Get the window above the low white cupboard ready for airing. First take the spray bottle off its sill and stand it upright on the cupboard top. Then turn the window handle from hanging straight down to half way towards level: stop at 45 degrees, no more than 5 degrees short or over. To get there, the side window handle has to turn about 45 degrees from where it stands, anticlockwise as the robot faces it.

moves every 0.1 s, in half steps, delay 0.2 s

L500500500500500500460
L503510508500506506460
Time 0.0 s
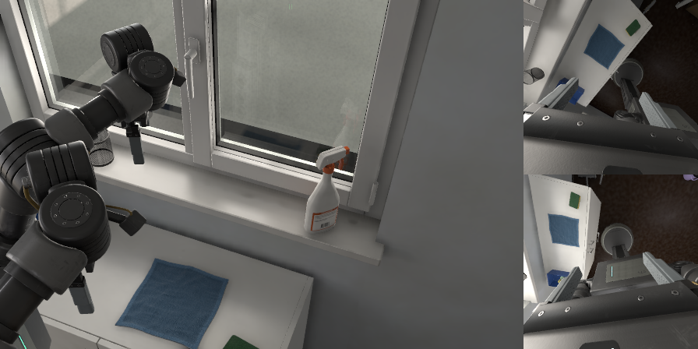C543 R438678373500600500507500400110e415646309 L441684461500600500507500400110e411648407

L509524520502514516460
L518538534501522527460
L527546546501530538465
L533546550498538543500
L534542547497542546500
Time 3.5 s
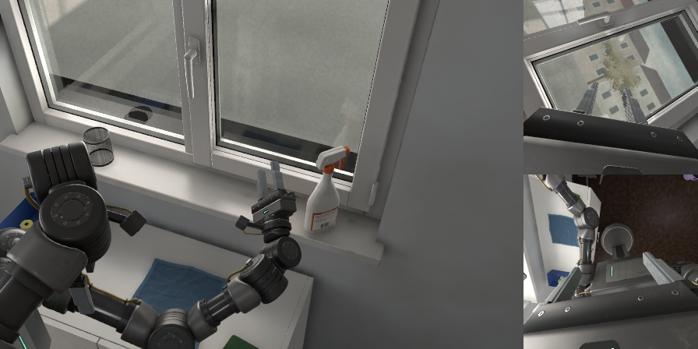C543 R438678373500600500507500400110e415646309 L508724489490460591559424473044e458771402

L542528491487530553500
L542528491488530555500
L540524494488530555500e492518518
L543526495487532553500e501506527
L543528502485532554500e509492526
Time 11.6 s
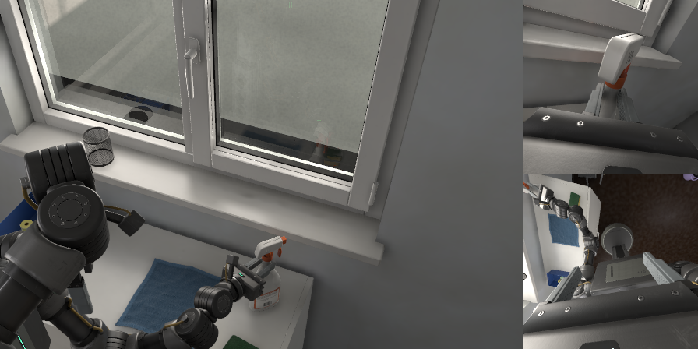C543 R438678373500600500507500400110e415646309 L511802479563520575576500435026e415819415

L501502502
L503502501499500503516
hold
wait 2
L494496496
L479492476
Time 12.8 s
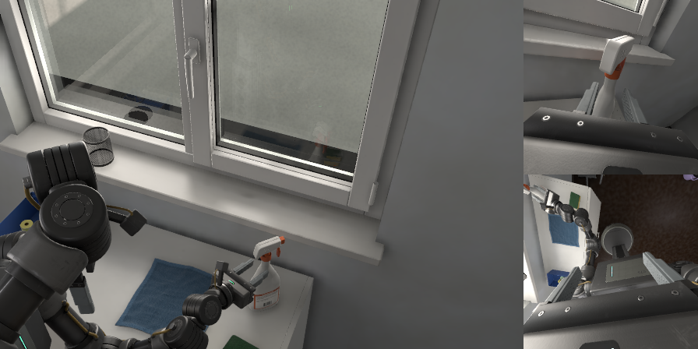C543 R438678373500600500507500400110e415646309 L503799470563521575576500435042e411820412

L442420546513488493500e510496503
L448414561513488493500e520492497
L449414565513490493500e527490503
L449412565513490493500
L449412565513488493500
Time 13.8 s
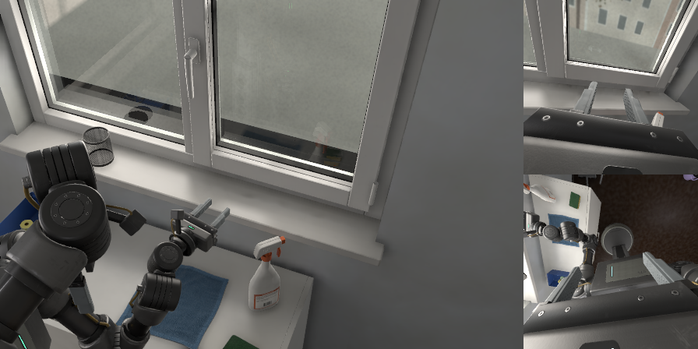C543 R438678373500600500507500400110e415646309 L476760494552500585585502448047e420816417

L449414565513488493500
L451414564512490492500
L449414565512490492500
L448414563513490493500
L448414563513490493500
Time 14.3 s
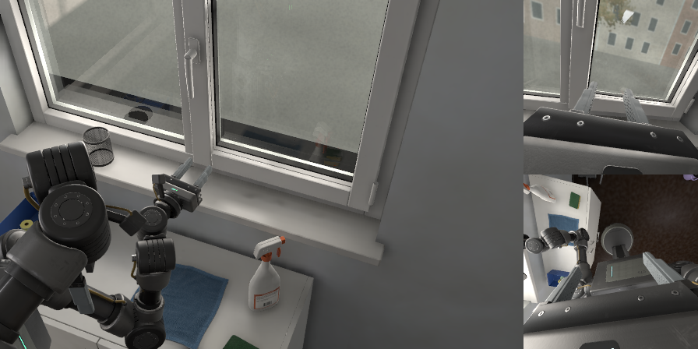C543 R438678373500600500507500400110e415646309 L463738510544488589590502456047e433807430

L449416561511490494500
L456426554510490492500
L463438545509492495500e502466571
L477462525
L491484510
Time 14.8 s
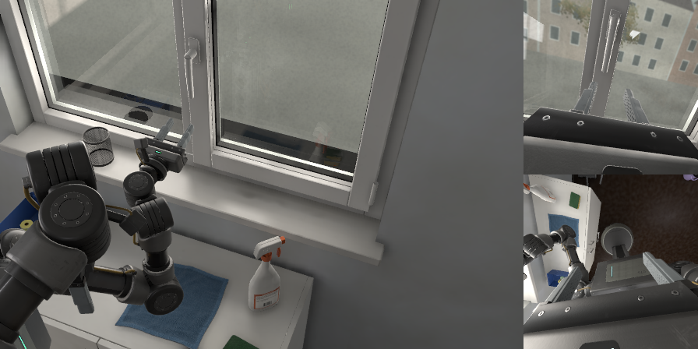C543 R438678373500600500507500400110e415646309 L452718525536477591593501464047e442794449

hold
hold
hold
hold
hold
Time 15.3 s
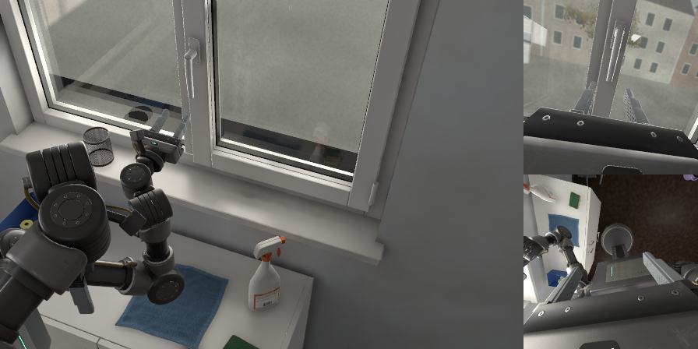C543 R438678373500600500507500400110e415646309 L450715527535476591593501464047e442791455

L501502502
L503504501
L503504501
hold
hold
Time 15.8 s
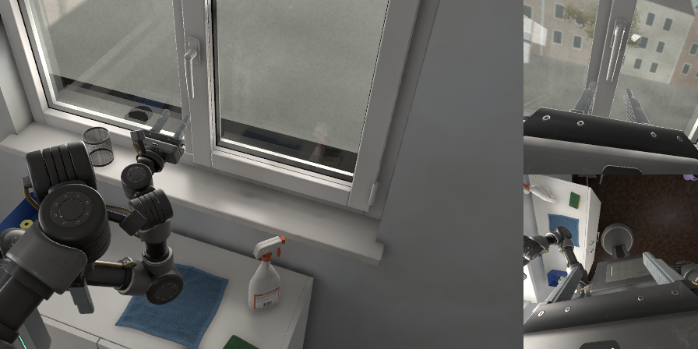C543 R438678373500600500507500400110e415646309 L450715527535476591593501465047e441792455

hold
L509482524501500497490
L519466553
L523462570502498499500
L521466571502500499500
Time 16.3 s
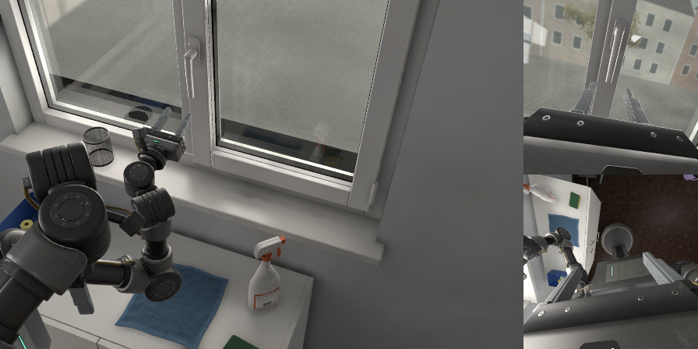C543 R438678373500600500507500400110e415646309 L451713530534475591594500465047e439793457

L520476563
L519488553
L517496543
L515498537
L508500523
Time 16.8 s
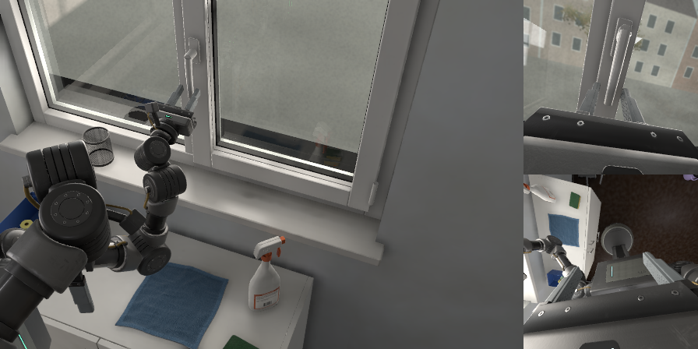C543 R438678373500600500507500400110e415646309 L457707546534474590594500465037e430789475

L503500509
hold
L499498498500500500462
hold
hold
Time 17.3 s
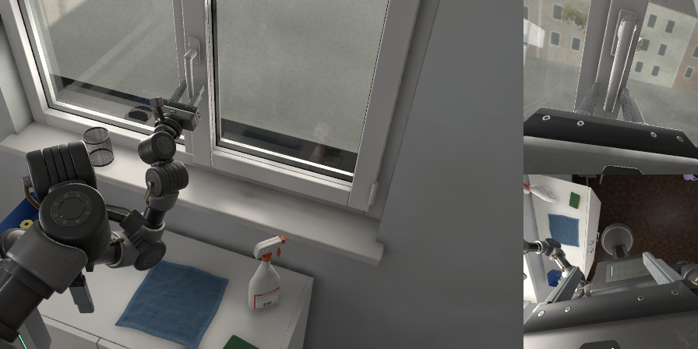C543 R438678373500600500507500400110e415646309 L458707551534474590594500465037e426790479

hold
hold
hold
L500500500499500498500
L504500499498500494500
L509500497496500489500
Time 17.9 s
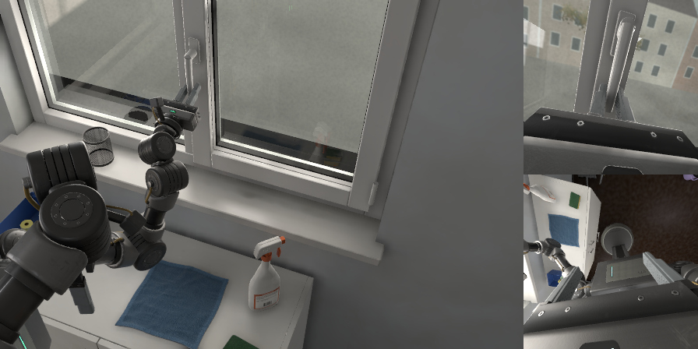C543 R438678373500600500507500400110e415646309 L458707550534474590594500465016e426789479

L517498494493500481500
L524498491491500476500
L533496486490500472500
L543494483489502468500
L548488481487502464500
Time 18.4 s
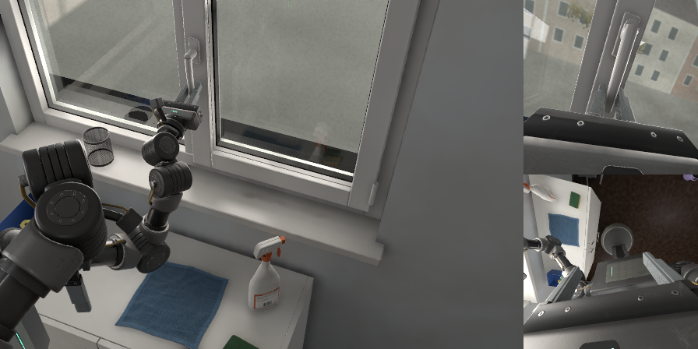C543 R437678374500600500507500400110e415646309 L459707550530474592593489466017e430788476

L548484481487502462500e554466462
L546480481487502462500
L545476482487502464500
L543474483488502466500
L539472484491502469500
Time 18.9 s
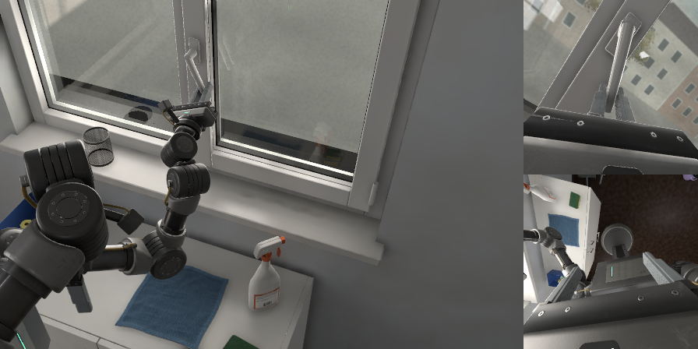C543 R437678373500600500507500400110e415646309 L467705547522477595585457470016e442782467

L535472485493502475500
L531472487495502480500
L529474487497504486500
L526476489499504490500
L522478490
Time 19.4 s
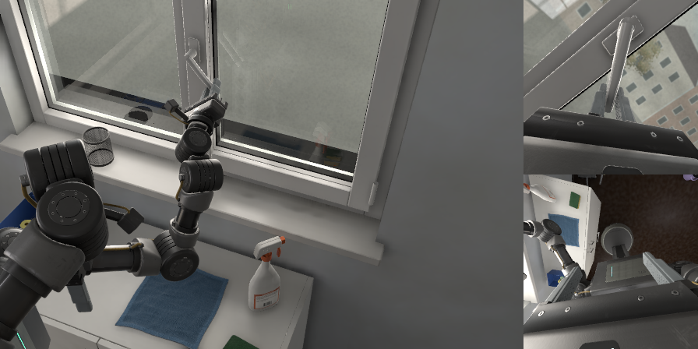C543 R437678374500600500507500400110e415646309 L472702545516482597572434476016e452773459

L518482491504502501500
hold
L516484492
hold
L514486493506502504523
L513488493
L511490494
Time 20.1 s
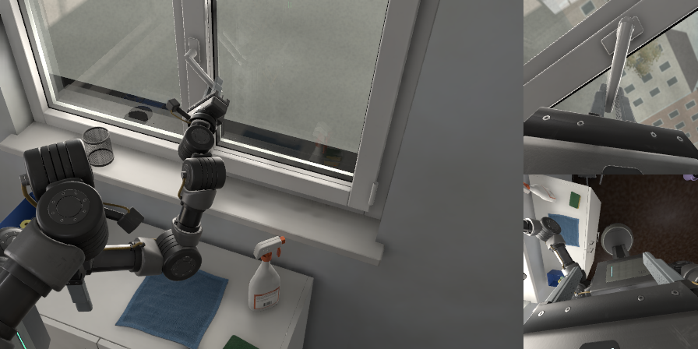C543 R437678374500600500507500400110e415646309 L473701545516483597568430477016e454770457

L499504498
L491508503
L486508507500500500500
L483504495500500500520
L484502467
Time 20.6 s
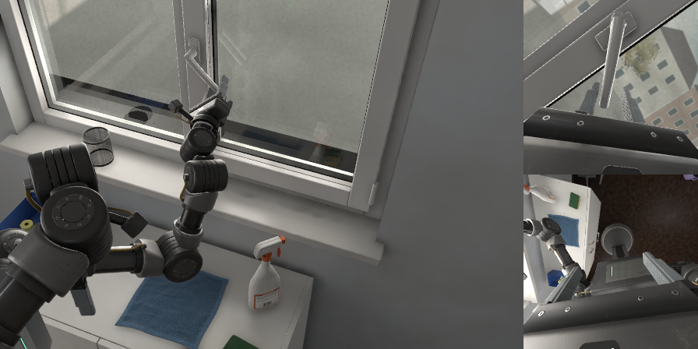C543 R438678373500600500507500400110e415646309 L475700544517481597569432474039e453771458

L483498442500500500540
L481496428500500500540
L476496421500500500536
L469500420e522498426
L470500428e523492417
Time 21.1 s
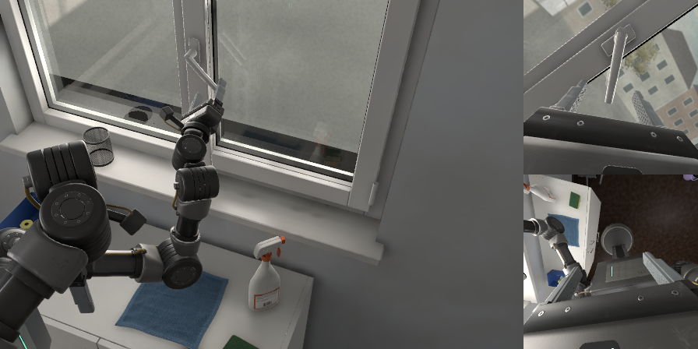C543 R438678373500600500507500400110e415646309 L470701535517481597569432474088e455773452

L477500442
L486498460
hold
hold
hold
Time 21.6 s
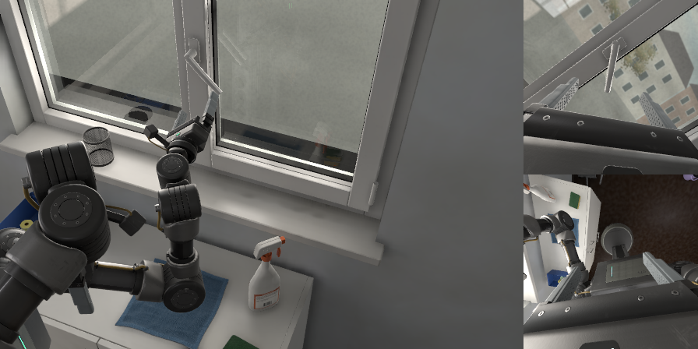C543 R438678373500600500507500400110e415646309 L464701519517481597569432474109e459772436

hold
hold
hold
L499498496
L499498496
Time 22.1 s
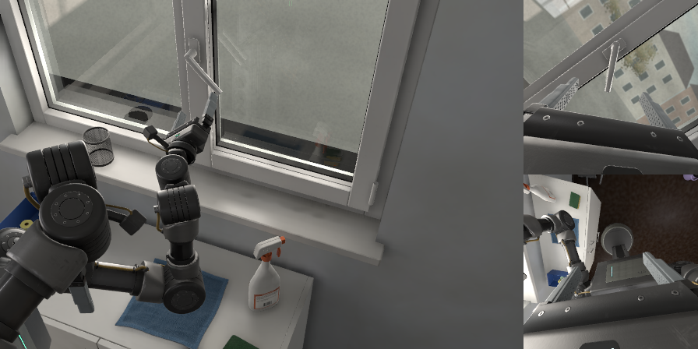C543 R438678373500600500507500400110e415646309 L464701519517481597569432475109e459772436

L499498498
hold
hold
hold
hold
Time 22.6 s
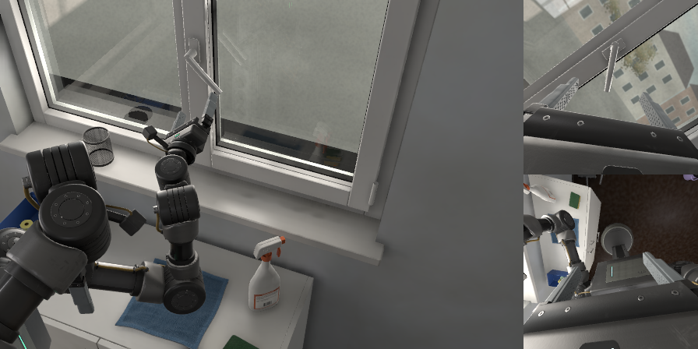C543 R438678373500600500507500400110e415646309 L464701518517481597569432475109e459772435

hold
hold
hold
hold
hold
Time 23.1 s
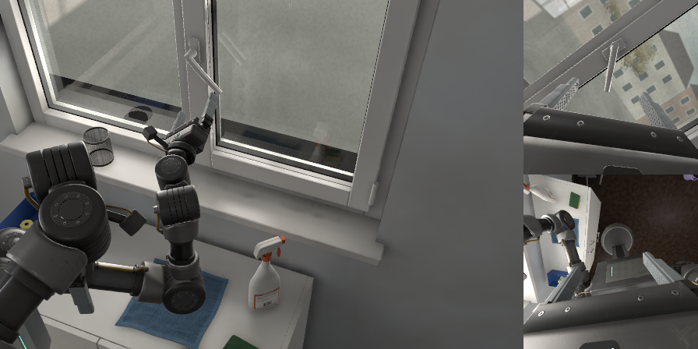C543 R438678373500600500507500400110e415646309 L464700518517481597569432475109e459772435

done
